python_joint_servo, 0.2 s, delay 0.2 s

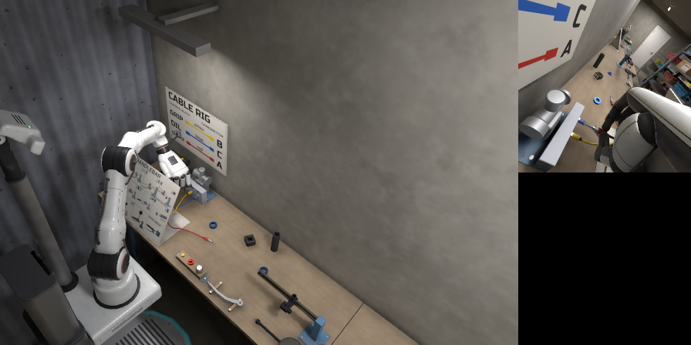R joints -37 34 84 -65 111 103, 560 224 120, 1 -6 -100, -8 -100 5, 0, tips 25 54 155, 26 79 157, 9 64 89, -14 61 80, -32 59 72. Torso joints 528. Base. Camera -222 -851 1439, 58 46 -68, 67 -74 8
arm.servo_j([-0.653, 0.591, 1.463, -1.136, 1.937, 1.801])
arm.gripper.move(0.000)
arm.move_thumb(0.025, 0.054, 0.155)
arm.move_index(0.026, 0.079, 0.157)
arm.move_middle(0.009, 0.064, 0.089)
arm.move_ring(-0.014, 0.061, 0.080)
arm.move_little(-0.032, 0.059, 0.072)
torso.move(0.528)
base.move(0.000, 0.000, 0.000)

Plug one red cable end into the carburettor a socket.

arm.servo_j([-0.720, 0.715, 1.439, -1.070, 1.838, 1.935])
arm.move_thumb(0.027, 0.073, 0.144)
arm.move_index(0.030, 0.059, 0.145)
arm.move_ring(-0.015, 0.061, 0.079)
arm.move_little(-0.031, 0.059, 0.072)
